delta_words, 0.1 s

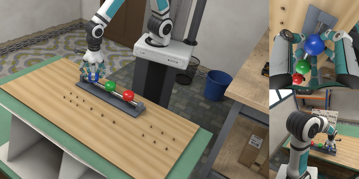R -133 710 1082, 0 100 0, 91 0 41, 62, tips 0 -39 146, 37 -13 147, 23 32 146, -23 32 147, -37 -12 146. Base. Camera 812, 7 58 81, 99 -12 0

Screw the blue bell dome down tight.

R away 1 tipaway 0 open 1t500500500i500500500m500500500r500500500l500500500 B500500500
